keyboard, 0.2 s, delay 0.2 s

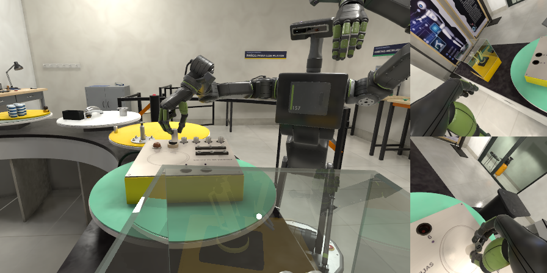R -99 190 767, 0 100 1, -91 1 -40, 14, tips 15 32 124, 24 60 124, 6 61 125, -10 43 56, -22 42 51. L 369 -39 703, 0 100 0, 47 0 88, 96, tips 15 12 123, 21 -106 124, 4 -106 125, -13 -107 122, -28 -104 102. Base. Camera 464, 0 27 96, 100 0 0

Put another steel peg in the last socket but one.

R> d14 f10 s40 q1 x14 L> d1 s1
